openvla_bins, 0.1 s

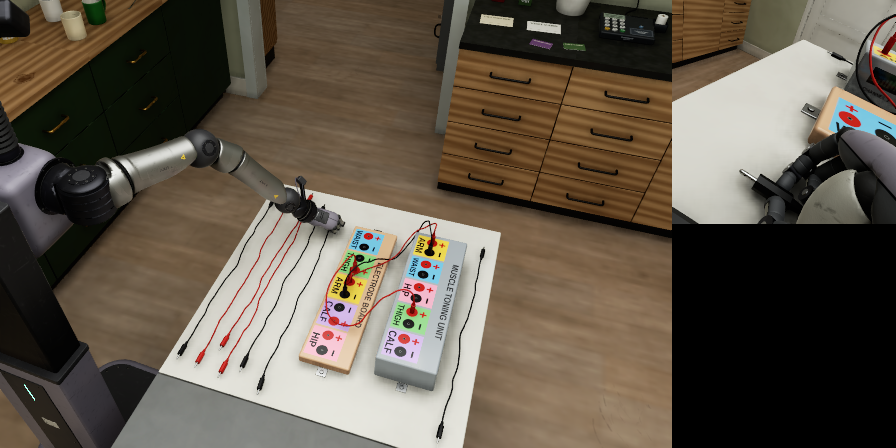R -10 4 1703, 15 32 93, 95 22 -23, 0, tips 15 29 90, 16 47 91, 6 36 56, -8 34 51. Base. Camera 1185, 1 -72 -69

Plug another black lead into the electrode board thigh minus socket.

128 127 128 128 128 128 0 128 127 128 128 129 128 128 128 128 128 128 128 128 128 128
